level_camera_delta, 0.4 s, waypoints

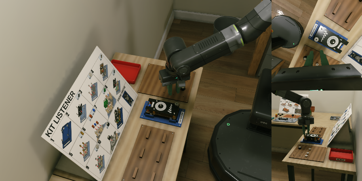R 87 905 716, 0 100 0, -96 0 -26, 22. Camera 995, -6 78 63, 100 8 0

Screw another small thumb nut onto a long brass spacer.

R492506538501424500500
